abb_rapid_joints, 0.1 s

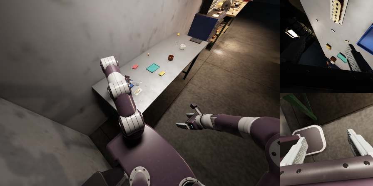R joints -21 4 32 116 57 28 66, 340 13 169, 4 43 -90, 99 -10 0, 94. L joints 72 58 9 85 -118 -67 69, 358 521 93, 71 -45 -54, 12 83 -54, 94. Torso joints 753. Camera -10 56 768, 39 42 -82, 74 -68 0
T_ROB_R: MoveAbsJ [-21.1,3.6,32.2,116.1,57.0,27.6,65.6], vmax, fine, tool0;
T_ROB_R: g_MoveTo 94.0;
T_ROB_L: MoveAbsJ [72.2,58.5,8.5,85.1,-118.3,-67.5,69.1], vmax, fine, tool0;
T_ROB_L: g_MoveTo 94.0;
Set_torso [752.8];

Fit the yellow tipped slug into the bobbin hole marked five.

T_ROB_R: MoveAbsJ [-21.1,3.6,32.2,116.1,57.0,27.7,65.6], vmax, fine, tool0;
T_ROB_L: MoveAbsJ [68.1,63.9,6.3,75.2,-124.0,-68.4,55.6], vmax, fine, tool0;
